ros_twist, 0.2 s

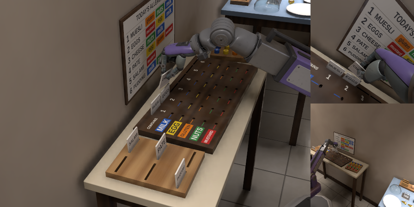R 687 173 115, 28 3 -96, 96 -3 28, 0, tips 16 42 122, 23 57 122, 7 55 122, -8 29 64, -17 31 57. Base. Camera 278 1260 742, 32 -78 -54, -93 -37 -2

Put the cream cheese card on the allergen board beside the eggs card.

twist: {linear: {x: -0.003, y: -0.202, z: -0.001}, angular: {x: 0.05, y: -0.20, z: 0.02}}
gripper: {position: 0.000}
thumb: {thumb_x: 0.000, thumb_y: 0.000, thumb_z: 0.000}
index: {index_x: 0.000, index_y: 0.000, index_z: 0.000}
middle: {middle_x: 0.000, middle_y: 0.000, middle_z: 0.000}
ring: {ring_x: 0.000, ring_y: 0.000, ring_z: 0.000}
little: {little_x: 0.000, little_y: 0.000, little_z: 0.000}
cmd_vel: {linear: {x: 0.000, y: 0.000}, angular: {z: 0.00}}
